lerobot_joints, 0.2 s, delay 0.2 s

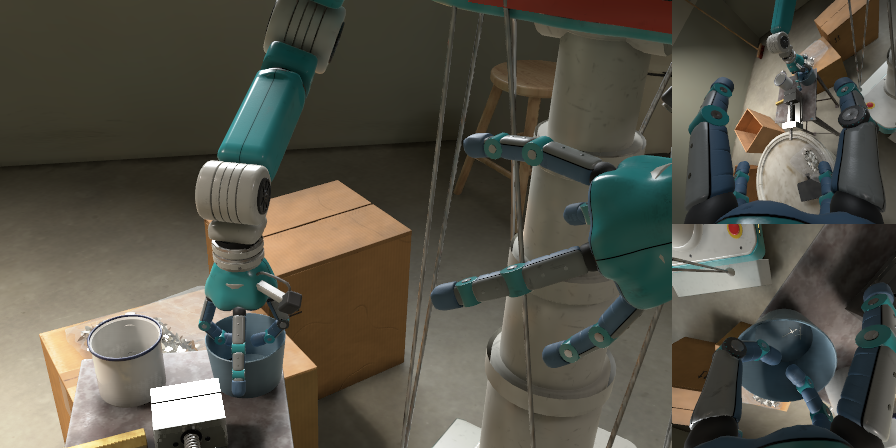R joints 1 21 -27 81 20 -73 75, 302 -288 600, -1 0 -100, 61 -79 0, 12, tips 0 -13 111, 93 0 110, 0 13 111, -93 0 111. L joints 44 46 -51 91 116 -59 19, 437 100 943, -13 -84 -53, -99 16 0, 126, tips 0 73 123, 73 0 123, 0 -73 123, -73 0 123. Torso joints 504. Camera 847 253 1199, -70 -52 -49, -59 81 0
{"right_j1.pos": 1.4, "right_j2.pos": 21.0, "right_j3.pos": -27.2, "right_j4.pos": 80.9, "right_j5.pos": 20.0, "right_j6.pos": -73.1, "right_j7.pos": 75.0, "right_grip.pos": 10, "right_thumb_x.pos": 0.0, "right_thumb_y.pos": -13.0, "right_thumb_z.pos": 111.3, "right_index_x.pos": 93.5, "right_index_y.pos": 0.0, "right_index_z.pos": 110.4, "right_middle_x.pos": 0.0, "right_middle_y.pos": 12.5, "right_middle_z.pos": 111.1, "right_ring_x.pos": -93.3, "right_ring_y.pos": 0.0, "right_ring_z.pos": 110.6, "left_j1.pos": 43.8, "left_j2.pos": 46.4, "left_j3.pos": -50.8, "left_j4.pos": 91.1, "left_j5.pos": 116.0, "left_j6.pos": -58.6, "left_j7.pos": 18.6, "left_grip.pos": 100, "left_thumb_x.pos": 0.0, "left_thumb_y.pos": 72.7, "left_thumb_z.pos": 123.1, "left_index_x.pos": 72.8, "left_index_y.pos": 0.0, "left_index_z.pos": 123.1, "left_middle_x.pos": 0.0, "left_middle_y.pos": -72.8, "left_middle_z.pos": 123.1, "left_ring_x.pos": -72.8, "left_ring_y.pos": 0.0, "left_ring_z.pos": 123.1, "t1.pos": 503.9}

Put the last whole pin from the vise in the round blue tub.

{"right_j1.pos": 1.1, "right_j2.pos": 22.4, "right_j3.pos": -28.0, "right_j4.pos": 84.0, "right_j5.pos": 20.8, "right_j6.pos": -74.9, "right_j7.pos": 76.3, "right_grip.pos": 19, "right_thumb_x.pos": 0.0, "right_thumb_y.pos": -21.1, "right_thumb_z.pos": 111.4, "right_index_x.pos": 95.5, "right_index_y.pos": 0.0, "right_index_z.pos": 108.8, "right_middle_x.pos": 0.0, "right_middle_y.pos": 20.7, "right_middle_z.pos": 111.2, "right_ring_x.pos": -95.4, "right_ring_y.pos": 0.0, "right_ring_z.pos": 108.9, "left_j1.pos": 43.8, "left_j2.pos": 46.4, "left_j3.pos": -50.8, "left_j4.pos": 91.2, "left_j5.pos": 116.0, "left_j6.pos": -58.6, "left_j7.pos": 18.7, "left_grip.pos": 100, "left_thumb_x.pos": 0.0, "left_thumb_y.pos": 72.7, "left_thumb_z.pos": 123.1, "left_index_x.pos": 72.8, "left_index_y.pos": 0.0, "left_index_z.pos": 123.1, "left_middle_x.pos": 0.0, "left_middle_y.pos": -72.8, "left_middle_z.pos": 123.1, "left_ring_x.pos": -72.8, "left_ring_y.pos": 0.0, "left_ring_z.pos": 123.1, "t1.pos": 503.7}
